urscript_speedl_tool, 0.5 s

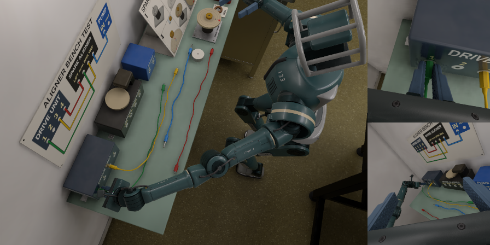R 186 830 769, -83 13 -55, -46 39 80, 110. L -288 1169 176, -67 70 23, 33 0 94, 13. Base. Camera 1229, 2 93 37, 100 -2 0

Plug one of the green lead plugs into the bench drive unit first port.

speedl(in_tool([0.000, 0.000, 0.000, 0.00, 0.00, 0.00]), a=5) # right
rq_move(0) # right
speedl(in_tool([-0.017, -0.001, -0.015, 0.00, 0.00, 0.00]), a=5) # left
rq_move(255) # left
set_base([0.001, 0.001, -0.003])
